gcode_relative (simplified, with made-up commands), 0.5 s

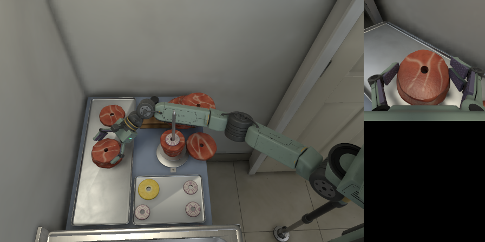R 935 374 48, 21 79 -57, 98 -19 8, 109. Base. Camera 389 591 1089, 33 -43 -84, -75 -66 4

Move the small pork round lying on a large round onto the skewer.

G91 G1 X-14.8 Y-57.5 Z61.3 A6.2 B-12.8 C-7.7 S105.8
